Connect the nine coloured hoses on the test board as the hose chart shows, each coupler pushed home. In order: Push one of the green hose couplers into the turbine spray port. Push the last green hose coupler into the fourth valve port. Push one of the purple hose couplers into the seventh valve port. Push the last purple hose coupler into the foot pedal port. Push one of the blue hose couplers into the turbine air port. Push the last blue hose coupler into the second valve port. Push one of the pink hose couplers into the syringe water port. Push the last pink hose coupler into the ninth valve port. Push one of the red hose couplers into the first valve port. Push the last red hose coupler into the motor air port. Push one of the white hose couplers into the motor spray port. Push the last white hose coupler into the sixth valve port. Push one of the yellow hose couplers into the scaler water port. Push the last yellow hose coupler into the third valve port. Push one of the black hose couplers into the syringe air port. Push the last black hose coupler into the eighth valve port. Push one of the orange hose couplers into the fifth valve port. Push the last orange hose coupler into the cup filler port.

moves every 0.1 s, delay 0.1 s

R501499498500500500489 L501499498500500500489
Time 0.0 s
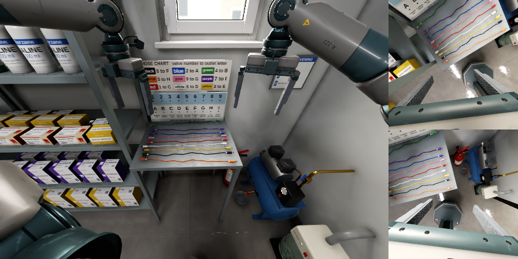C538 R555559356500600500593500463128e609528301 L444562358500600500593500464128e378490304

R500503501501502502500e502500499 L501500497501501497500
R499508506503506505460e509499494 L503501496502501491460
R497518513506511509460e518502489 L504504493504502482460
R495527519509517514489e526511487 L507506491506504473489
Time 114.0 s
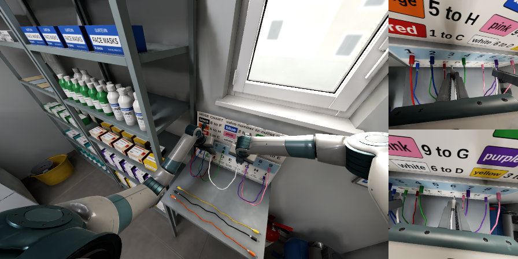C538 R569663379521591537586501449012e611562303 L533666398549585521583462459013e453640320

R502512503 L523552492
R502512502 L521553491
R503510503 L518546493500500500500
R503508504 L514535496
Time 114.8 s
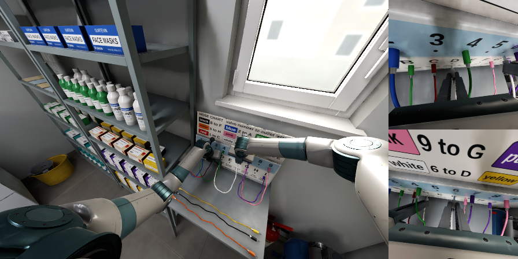C538 R571670384520591536587500451012e608567304 L545692397550584520581462455013e461643315

R501498500
hold
hold
hold
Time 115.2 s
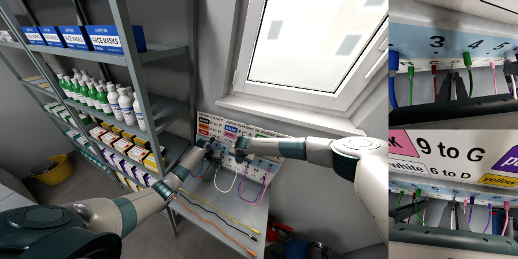C538 R571670384520591537587500451012e608567304 L546692398550584520581462455013e462642316

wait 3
R500499498
hold
hold
R500499499 L501499499
R501499501 L502498500
R501498502 L503498502
R502498504 L503498504
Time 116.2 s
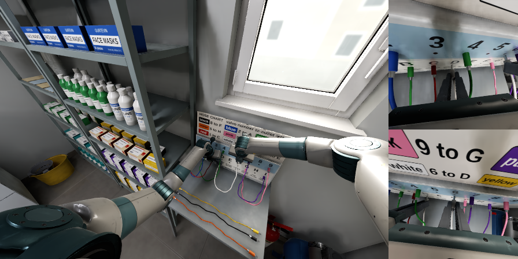C538 R572670385520591537587500451012e608567304 L546692399550584520581462455013e462642316

R503498505 L503499505
R503499505 L503500506
R503500505 L503500506
R504500506 L503500506
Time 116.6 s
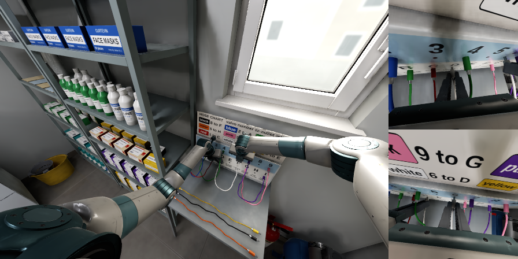C538 R573669387520591536587500451012e607567305 L548692401550584520581462455013e464641318

R504500507 L504500507
R505500507 L504500508501499500500
R505500508 L505499509
R506500509 L505499510
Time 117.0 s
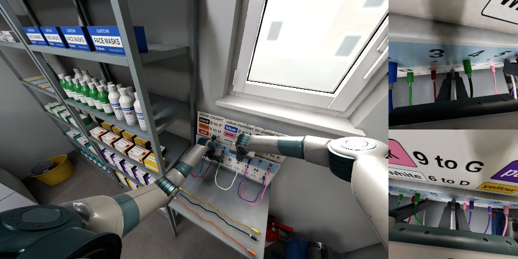C538 R574669389520591536587500451012e607568306 L549692403550584519581462455013e466639320

R506500510 L505499509
hold
R501501501500500500500 L501501501500500500500
hold
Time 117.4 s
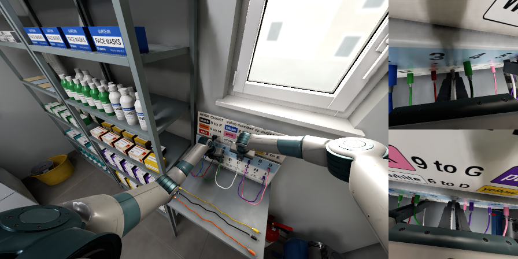C538 R575670391520591535587500451012e607569307 L549692404549585518581462455013e468638323

hold
hold
hold
hold
R500500499 L500501498
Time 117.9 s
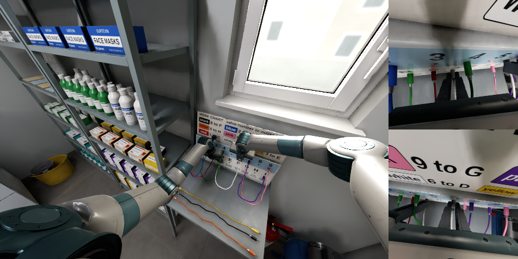C538 R574670389520592535587500451012e607568306 L549692403549585518581462455013e467638321

R499500496 L498500496
R498500496 L498500495
hold
hold
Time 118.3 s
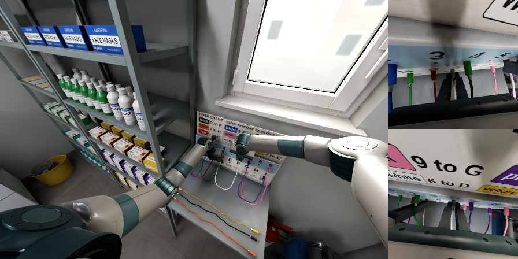C538 R573669388520591536587500451012e606567305 L548692401550585519581462455013e465639319

hold
R499498498500500500500 L499498498500500500500
hold
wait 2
R499498497500500500514 L499498497500500500514
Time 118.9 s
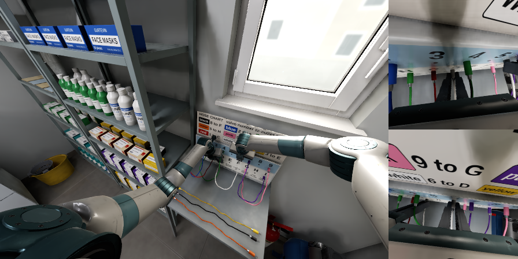C538 R573669388520591536587500451012e606567305 L548692401550585519581462455013e465639318

R499498497500500500507 L499498497500500500506
hold
hold
R500499499 L497497498
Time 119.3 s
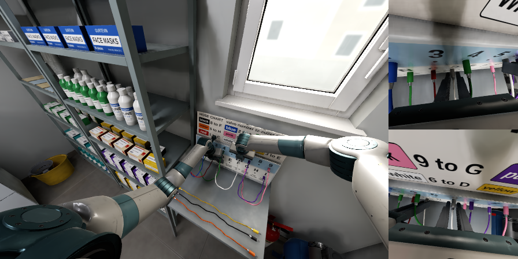C538 R573669388520591536587500451019e607567305 L548692401550585519581462455019e465639319

R498499497 L493492496
R497496494 L486483492
R496491492 L479470489
R496487492 L474457487
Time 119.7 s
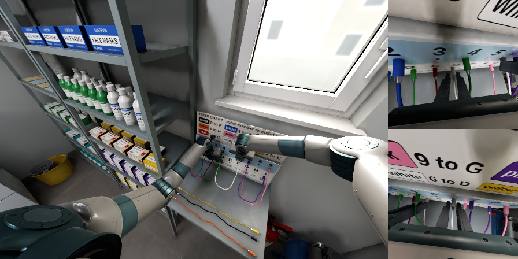C538 R573669387520591536587500451019e607567305 L545688399550585519581463455019e463640317

R496485492 L470451486
R496486489500501501500 L468451485499499500500
R498489481501505502500 L466458484499496501500
R500494469503510503504 L464469481498490501505
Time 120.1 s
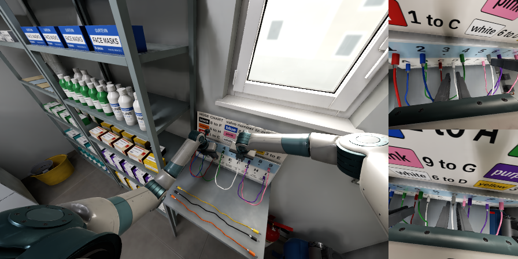C538 R572664384520591536587500450019e609564304 L535672395549585520582462456019e454642317

R503502452505518505500 L459485478498483501500
R505508439507524507500 L456497476498476501500
R507512430508528508500 L453506475498472502500
R508513427509530508500 L452509474499470502500
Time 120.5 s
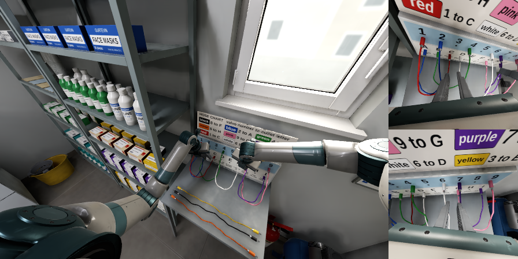C538 R573665367523590537573509433023e617564299 L520667388543586529590463476024e446647310

R508514426509531508500 L452511474499470503500
R507514427509531509500 L451512474498469503500
R507515428508531508500 L451512474498469503500
R507518431506531507500 L453515475498469503500
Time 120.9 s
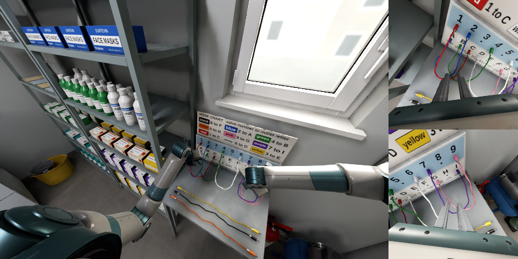C538 R576670342527589538542525413023e628574289 L503671379528587540593465511024e441655295

R507523439502531504500e505536483 L458521476498469505500
R506528448497531502504 L462528479497469507500
R505533458493531500500 L467534480496469510500
R504537463490531499500 L470538482495469511500
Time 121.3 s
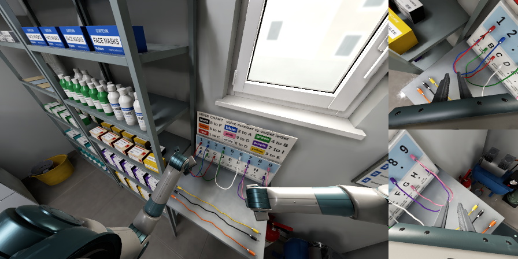C538 R578678321535590528505528404027e632587283 L488678372507589544584471545024e442660282

R503539465489530499500 L472539481494468511500
R503538465488530499500 L474538481495469511500
R502535467489528499500 L475535481495471510500
R501530472491524499503 L479531483496476509500
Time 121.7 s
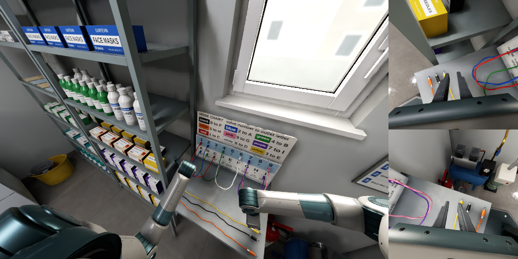C538 R580692309541591500469515406027e627599280 L478692365480591535564485576024e450661274

R500523480494517500500 L485523488497483506500
R500515488497510500494 L491515492499490504500
R499508494 L496508496
L498504498
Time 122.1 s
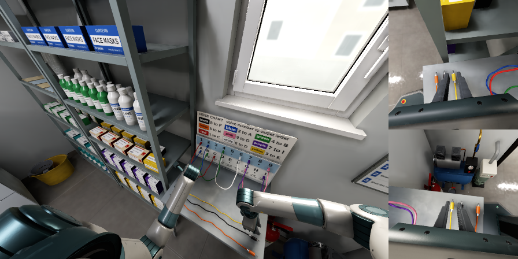C538 R580700302540590486451508413024e624607278 L473700361467590527548492587024e456661271

R499501499500500500500 L499501499500500500500
hold
hold
hold
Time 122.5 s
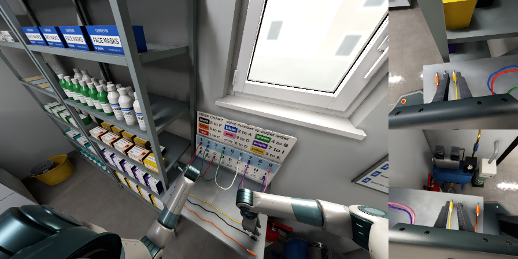C538 R580701302540590485450508414024e623608278 L473701361466590527548492587024e456661271

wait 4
R500499500 L500499500
R499499501
hold
R499499500
L499500500
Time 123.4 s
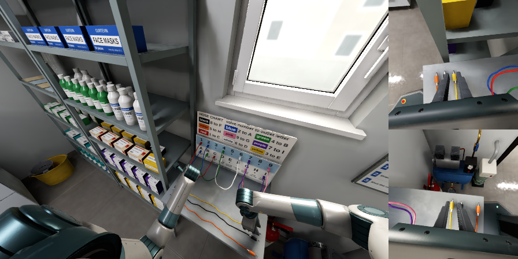C538 R580701303540590485450508414024e623608278 L473701361466590527548492587024e456661271

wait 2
R499505500 L501505499e499499502
R499512502501500499500 L503512499501499499500e500499500
R499520503 L505520498501498499500e501500498
R499523503501499499500 L505524499
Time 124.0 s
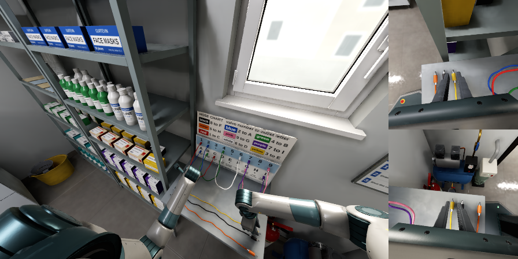C538 R580704303541590486450509414024e622609278 L474704362467590527547491588024e456662271

R499521502 L503522499
R499516501 L502515500
R499508500501500500500 L500508499
R500503500501500500476 L500503499501500500477
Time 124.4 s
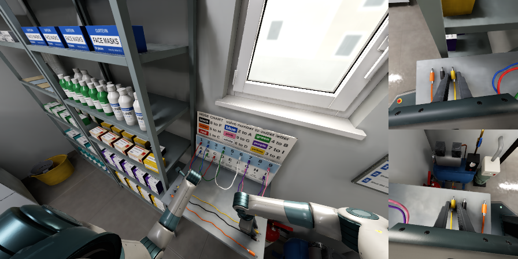C538 R580711304541590486451509413024e619612278 L475711362466590527546491588024e456662270

hold
hold
hold
R500500500 L500501501500500499500
R500497499502500501500 L500497500500501497500
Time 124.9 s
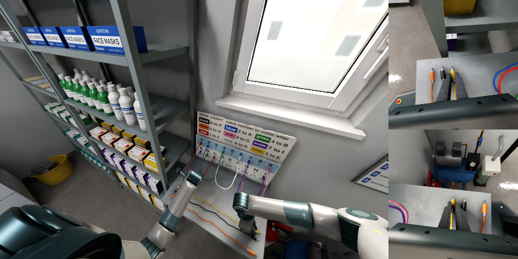C538 R580711305541590487451510413013e619613278 L475711362466590527546491588013e457662270

R499492498505499503500 L499492499500502494500
R498481499508496505500 L500481499500505490500
R496470501511492506500 L501470499501508487500
R494460509512486506500 L506460503502515487500
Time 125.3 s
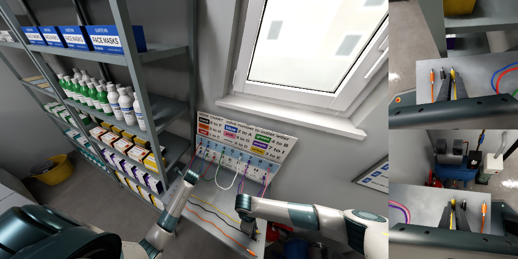C538 R579709304539592492452512413013e622611276 L475709361473592528548488587013e454662268

R492454518512480504500 L512454507503521488500e478499510
R490450526510475501500 L518449512504526490500e478497519
R488448531510472499500 L521448514505528491500e479496525
R487447534509471499500 L523447515505529492500e482495529
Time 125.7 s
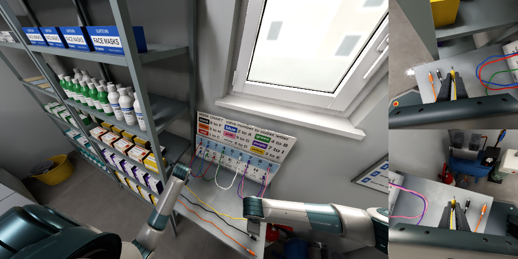C538 R577694310533594513471523407013e630602276 L479694364494594535564477574013e447662270

R487447534509471499500 L524448514505529493500e484493533
R488452538507471498500 L527452517505529495500
R488460543506471497500e503459515 L531460520505529499500
R488471553503471496500e496461519 L537471525505529503500
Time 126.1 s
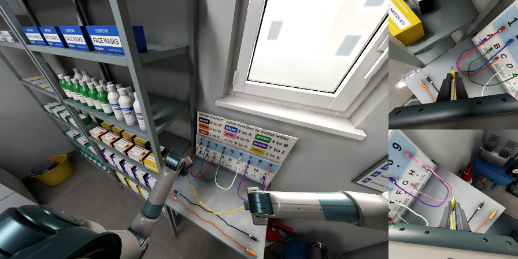C538 R573676322525591534506534406013e634588280 L488676369515591539583467545013e441660281

R488481561500472495500e489464523 L542481530505529508500
R489487566499472494500e483468525 L545487534506528510500
R489488567499472493500 L546489535506528511500
R490488566499472493500 L546490534506528511500
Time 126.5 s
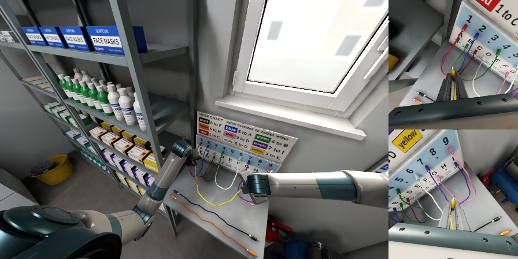C538 R569668343517589543540533415013e630575287 L502668380521590538596473511013e443654299

R490488565498472493500 L546489534506528512500
R489489564498473493500 L546489533506528512500
R489491564499473493500 L545489533506527511500
R489500556499477494500 L538493529506523509500
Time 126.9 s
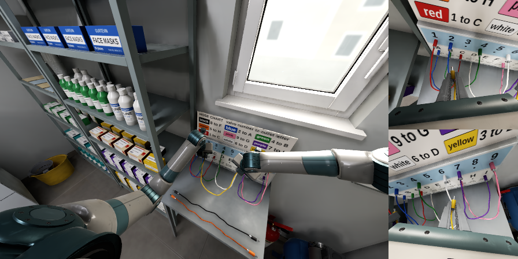C538 R565664366510589545569526433013e622566296 L519665392521591537596488476013e450644316

R490512546500482496500 L530498523505518507500
R491529531500489497500 L520504515503512504500
R491543519 L511509508502506502500
R491552511 L506512504
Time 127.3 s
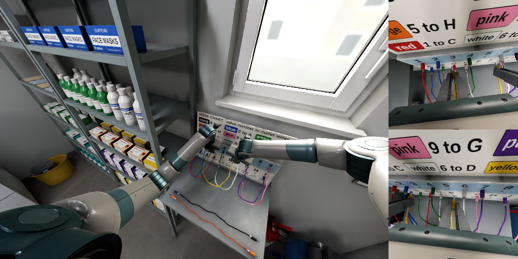C538 R561668384504589546585521451013e612566302 L530664401520591536588499453013e456635325

R492554507e473542506 L503513502
R494547506501500500500e476536504 L503511503500500500500
R496537505 L502508504
R498523504 L503504504
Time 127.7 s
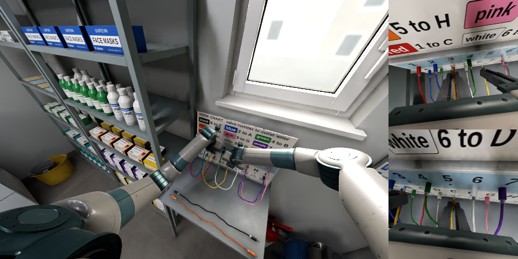C538 R558686389504589546586520453013e603579305 L532669403520591537587500452013e458635325

R501511503 L503502504
R502503502 L502500503
R502500501 L501499502
hold
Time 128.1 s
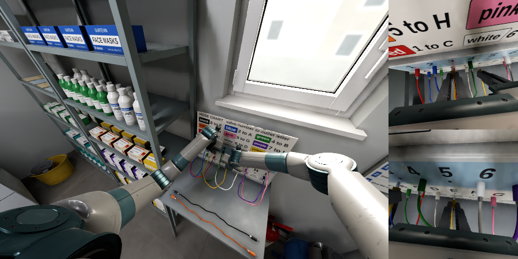C538 R558692391504589546586521453013e600584305 L533670405520591537587500452013e459635326

hold
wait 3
R501499498 L501498498
hold
hold
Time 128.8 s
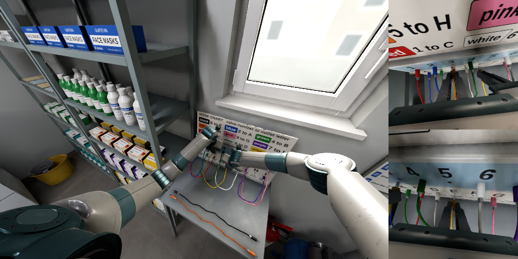C538 R558692391504589546586521453013e600584305 L533670405520591537587500452013e459634326

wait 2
R501498500 L501499500
R502498501 L502498501
R503498503 L503498503
R503498504 L503498504
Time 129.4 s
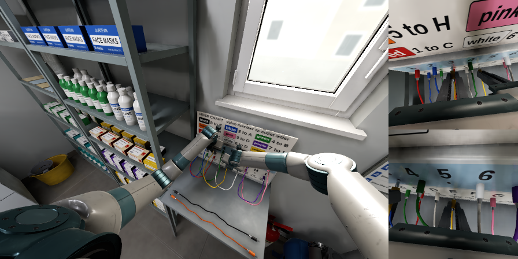C538 R559692391504589546586521453013e600584305 L534670406520591537587500452013e460634326

R503499504 L503499504
R503499504 L503499504
R504499505500500500500 L504499504
R505499506 L504499506
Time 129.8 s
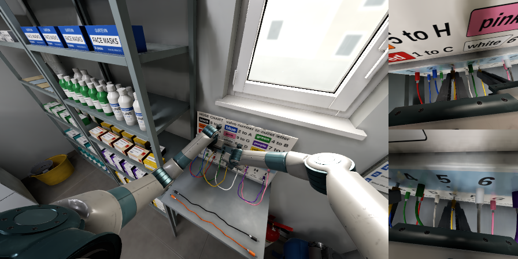C538 R560692393504589546586521453013e599584305 L535670407520591537587500451013e461633327

R505499507 L505499507
R505499507 L505499507
R506499508 L505499508
R506499510 L505499509
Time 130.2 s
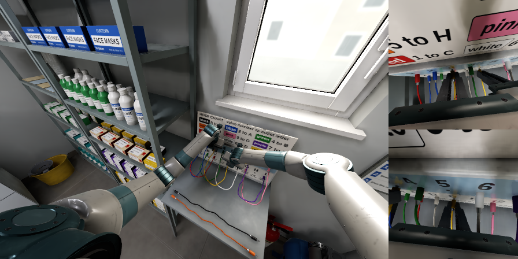C538 R561692395504589545586521453013e599584306 L536670410520591536588500452013e463631329

R506499510 L505499509
R505499507 L504499506
hold
hold
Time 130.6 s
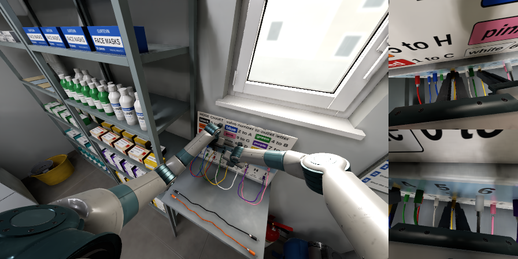C538 R562692397503589545586520453013e598585307 L537670411520591535587500451013e465630331

R502499501 L501499501
R499499496 L499499497
R499499495 L498499496
hold
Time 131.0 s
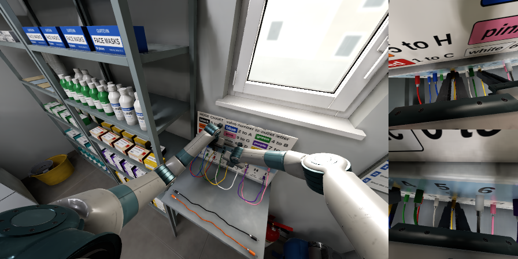C538 R561692396504589546586521453013e598584306 L536670410520591536587500451013e464631329

L499499496
hold
hold
R500498497500500500500 B500500500
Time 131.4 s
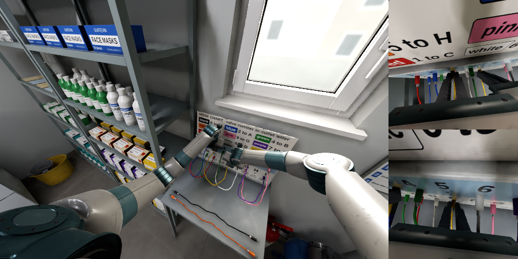C538 R561692395504588546586521453013e599584305 L536670409521591537587500452013e462632327

hold
hold
hold
R500498498
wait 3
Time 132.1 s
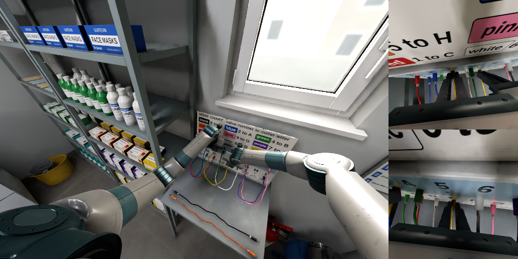C538 R561692395504589546586521453013e599584305 L536670409521591537588500452013e462632327

R500498498500500500514 L499499497500500500514
R500498498500500500506 L499499497500500500506
hold
hold
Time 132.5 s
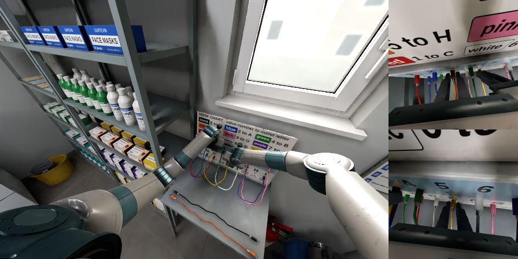C538 R561692395504589546586521453019e599584305 L536670409521590537588500452019e462632327

R499498497 L500499499
R499493493 L500497498
R498484488 L499494496
R497470480 L497490494
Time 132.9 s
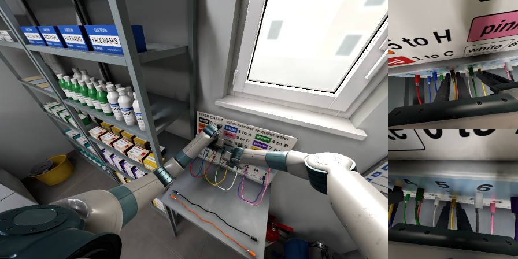C538 R561690394504589546586521453019e599583305 L536669409521591537588500452019e462632327

R496459473 L496487492
R496450470 L496484491
R497450467499501500500 L494485490500499500500
R500457462500505500500 L488489486499495498500
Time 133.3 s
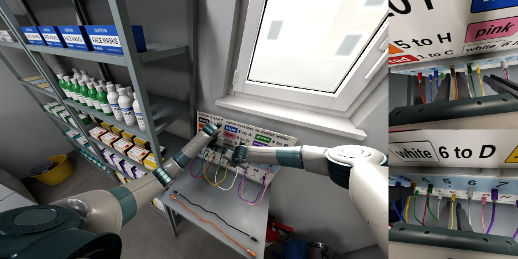C538 R559676385504588547586521453019e608574303 L534665406521590537588500452019e461633328

R504469456500511501505 L479495481499490496505
R510485447501518503500 L466502474498482492500
R515498441502524504500e524509482 L457508468498476490500
R518507435502528504500 L451512463497472489500
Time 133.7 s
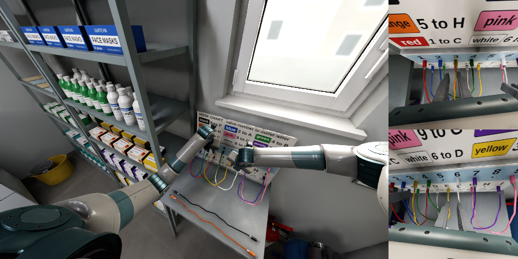C538 R561666370509588547577524441024e617566298 L526664399521590539594493465024e456637323

R519510434503530504500 L449514462497471488500
R520512433503531504500 L447515462497470488500
R520512433503531504500 L447516462497470488500
R519513434502530504500 L448516462497470489500
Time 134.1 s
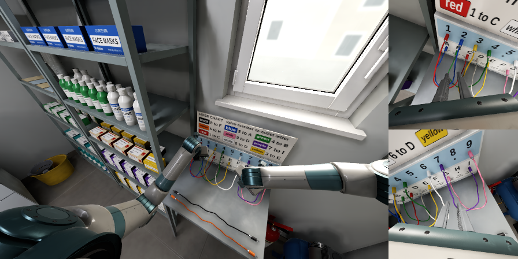C538 R568670347520587545550530419024e626574291 L508669386520588543598478500024e445650305

R518515436501530503500 L450518462497470491500
R515521440498530502500e503532485 L454523465497469495500
R511527445496530501504 L458529467496469500500
R507533450493530500500 L462534470496469505500
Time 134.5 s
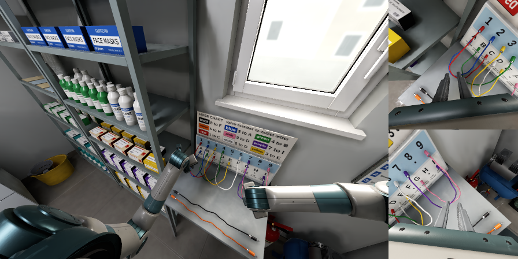C538 R575676326532588535516532407027e631586284 L491676374512588546588469536024e440659285

R503537454490529499497 L466537471495469508500e516508468
R501538455489529499500 L468539471495469509500e519506473
R500538456489529499500 L469539471495469510500e521504476
R500535458490527499500 L472537472495471509500e521503479
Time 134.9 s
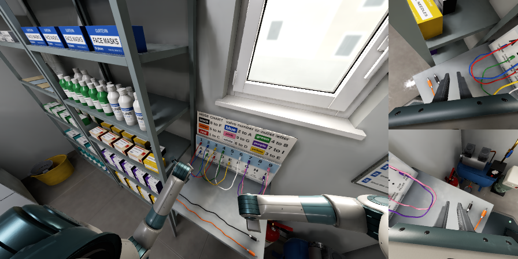C538 R576689309541591512481521404025e627599281 L479689364488591541570478568024e444662271

R500532462491524499500 L475532475496474508500e519501485
R500524473494517499500 L482524481497482506500
R499517483497510500500 L489517488498489504500
R499509493499505500500 L494509494499495502500
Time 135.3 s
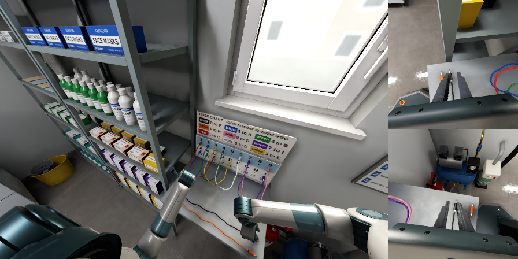C538 R576700297542590491456512411025e623609277 L471700356470590530549488586024e450663265

R499504497 L497505497
hold
R499500499
hold
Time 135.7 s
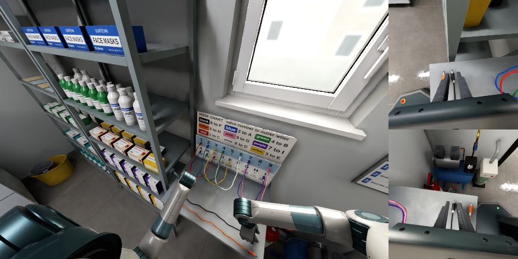C538 R576702296542590489453511412025e622611276 L470702355468590529547489588024e451663263

hold
L500499500
hold
hold
hold
R499499500 L499499500
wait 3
R497506499 L501506498500499500500
R495513500500501500500 L502513497
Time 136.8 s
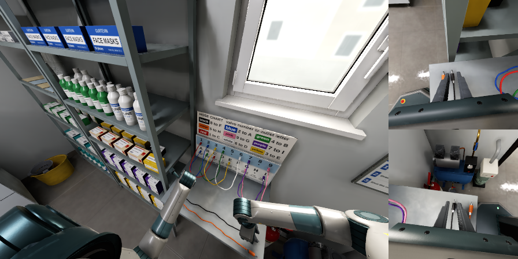C538 R576702296542590490453511412025e622611276 L470702355468590529547489588024e451663264

R494520500 L503520496500499500500
R495521501500501500500 L502521497500499500500
R497518501500501500500 L501518498
R499513500 L500513499
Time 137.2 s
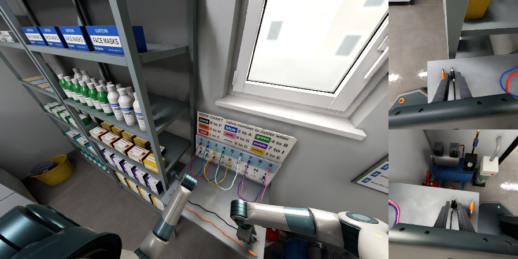C538 R575709297542590489452511413025e619615276 L471709354467590528546489588024e452663262

hold
R500502499501500501476 L500502499500500500477
hold
R500501500 L500501500
